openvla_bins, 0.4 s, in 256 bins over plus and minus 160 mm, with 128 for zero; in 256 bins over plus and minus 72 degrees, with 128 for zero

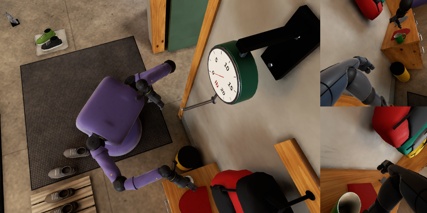R 169 488 1261, 33 43 84, 75 42 -50, 83, tips 17 -31 90, 26 113 92, 7 113 92. L -32 -15 1330, 0 37 93, -90 -40 16, 83, tips 17 11 104, 26 -92 107, 7 -92 107. Camera 1558, 0 -37 -93

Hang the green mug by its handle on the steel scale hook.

112 130 144 142 123 150 255 128 128 128 128 128 128 128 128 128 128 128 128 128 128 128 255 128 128 128 128 128 128 128 128 128
